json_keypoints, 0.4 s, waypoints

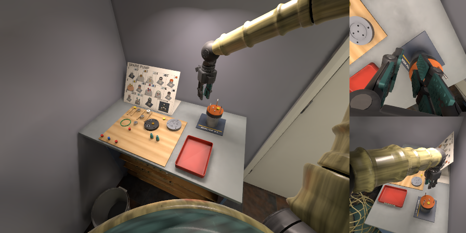R 718 -323 1096, 0 -1 -100, 3 -100 1, 27. Base. Head -13 43. Camera 132 -18 1521, 71 -17 -68, -23 -97 0
{"arm": {"points": [718.3, -322.1, 1216.2, 717.6, -299.4, 1096.1, 719.1, -346.1, 1096.3]}, "base": [0.0, 0.0, 0.000], "head": [-0.227, 0.748]}

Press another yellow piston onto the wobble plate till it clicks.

{"arm": {"points": [755.9, -210.1, 1161.1, 745.6, -189.1, 1041.2, 766.0, -231.0, 1041.1]}, "base": [-0.1, 0.0, 0.000]}
